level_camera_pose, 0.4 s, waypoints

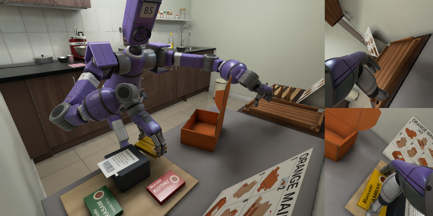R -43 406 525, -2 100 1, 78 2 -62, 96, tips 15 -16 122, 21 106 124, 4 105 125, -12 105 122. L 554 367 850, 23 93 29, -90 31 -29, 63, tips 15 -8 124, 21 -86 126, 4 -86 125, -12 -86 122. Base. Camera 1238, 0 43 90, 100 0 0
R489601381498600501578502438096t500500500i500500500m500500500r500500500 L638592462523593529410531471063t500500500i500500500m500500500r500500500 B500500500

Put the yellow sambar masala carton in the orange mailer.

R510591397498600500598502482092t500521505i500492503m500497500r500497500 L638592462523593529409531471063i500499500
